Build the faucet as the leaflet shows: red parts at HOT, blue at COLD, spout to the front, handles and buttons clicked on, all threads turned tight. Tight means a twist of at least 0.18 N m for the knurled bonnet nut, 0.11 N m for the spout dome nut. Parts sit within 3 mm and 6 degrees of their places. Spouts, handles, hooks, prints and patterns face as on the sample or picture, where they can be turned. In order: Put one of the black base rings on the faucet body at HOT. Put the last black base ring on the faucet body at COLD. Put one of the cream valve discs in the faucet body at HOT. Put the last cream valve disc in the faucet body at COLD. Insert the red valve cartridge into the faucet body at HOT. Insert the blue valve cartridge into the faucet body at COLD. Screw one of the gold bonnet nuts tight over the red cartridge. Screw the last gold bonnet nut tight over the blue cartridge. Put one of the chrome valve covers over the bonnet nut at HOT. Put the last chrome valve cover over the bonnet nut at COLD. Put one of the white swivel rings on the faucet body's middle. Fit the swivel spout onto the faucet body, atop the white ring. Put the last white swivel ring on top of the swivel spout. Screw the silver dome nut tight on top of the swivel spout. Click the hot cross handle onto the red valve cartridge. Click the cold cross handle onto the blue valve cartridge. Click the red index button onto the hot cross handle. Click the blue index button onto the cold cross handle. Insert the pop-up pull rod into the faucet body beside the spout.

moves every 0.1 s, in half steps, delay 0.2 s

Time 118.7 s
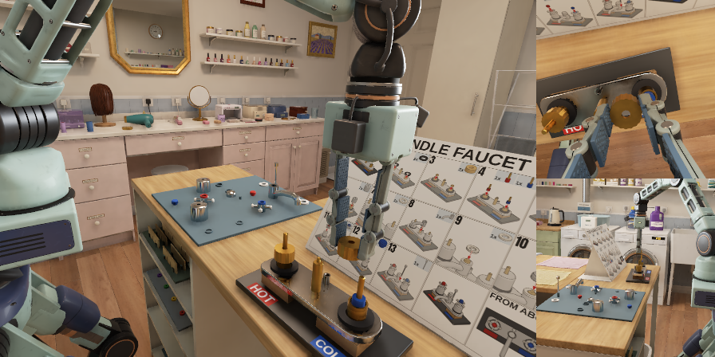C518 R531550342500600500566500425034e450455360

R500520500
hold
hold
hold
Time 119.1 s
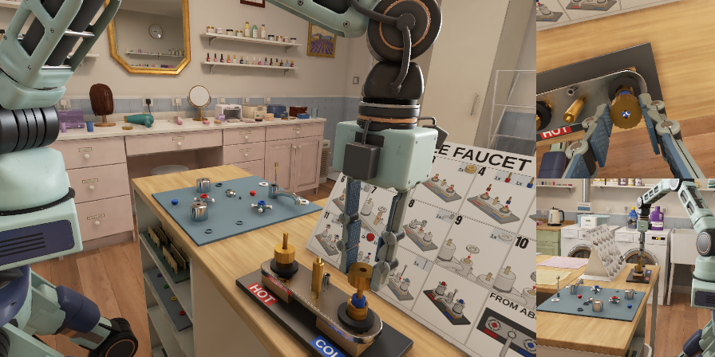C518 R532555338500600500565500424034e451457359

R500500500
R500504500
R501506502
R501508502
R501510502
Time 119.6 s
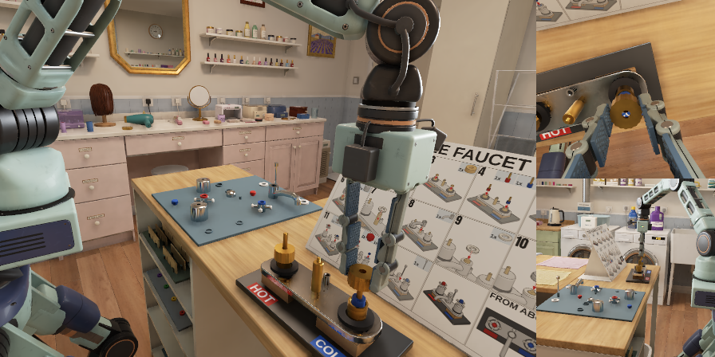C518 R532556338500600500565500424034e452457359

R500510500
R500510500
R500510500
R500510500
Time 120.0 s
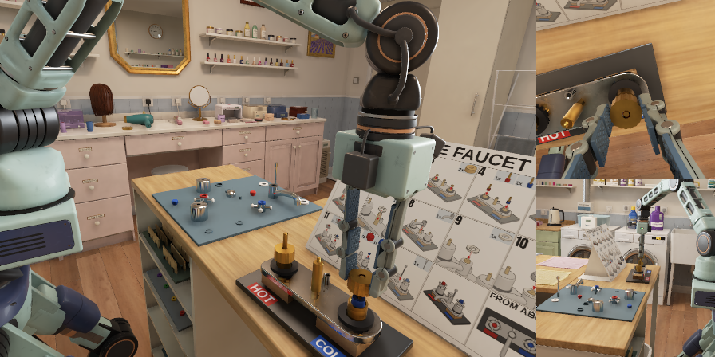C518 R532558338500600500565500424034e452458359

R500510500
R500510500
R500510500
R500510500
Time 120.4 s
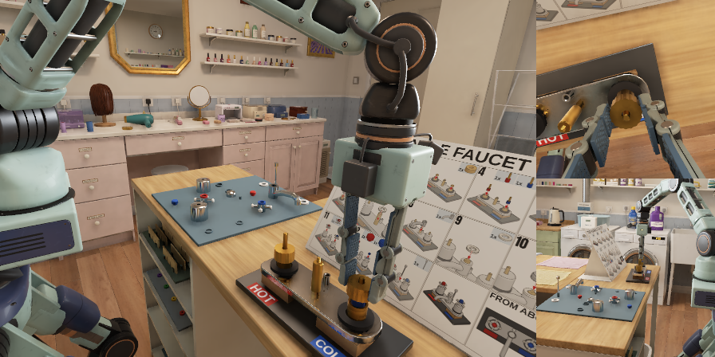C518 R532560338500600500565500424034e453459359

R500510500
R500510500
R500510500
R500508500
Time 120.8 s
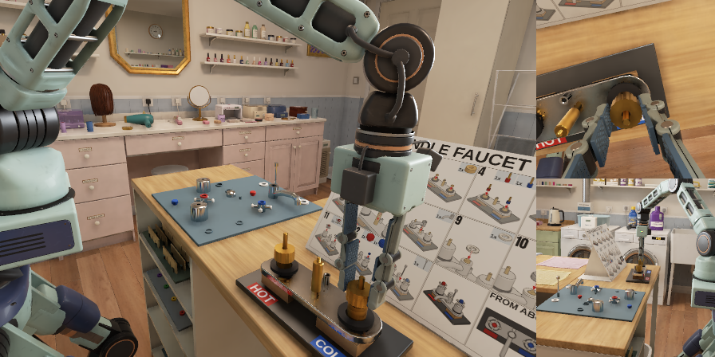C518 R532563338500600500565500424034e453460359

R500508500
R500506500
hold
R500500500
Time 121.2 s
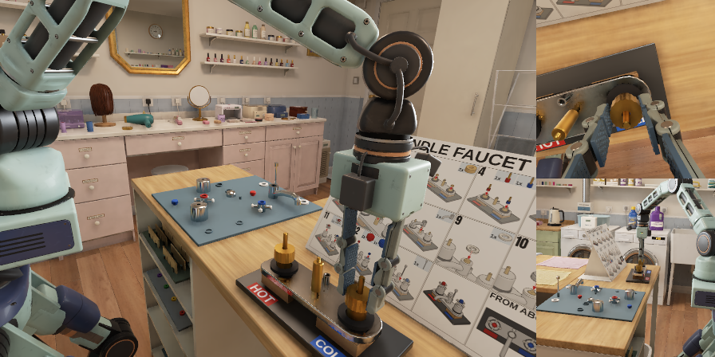C518 R532564338500600500565500424034e454460359

hold
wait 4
R500500500502532499500
R500500500502566499500
R500500500500588500500
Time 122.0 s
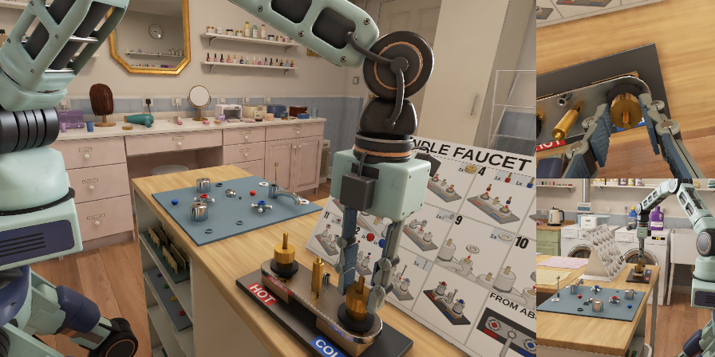C518 R532564338500600500563500422034e454460359

R500500500500598500500
R500500500500606500500
R500500500500608500500
R500500500500608500500
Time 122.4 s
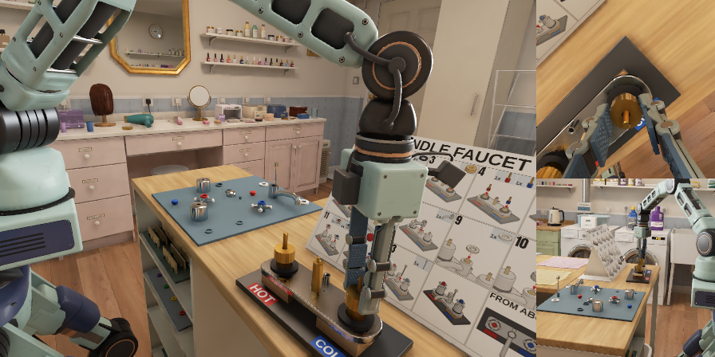C518 R532564338500600500500500400034e455460364

R501500502502606499500
R499500503501606497500
R499500503500608500500
R501500502502608499500
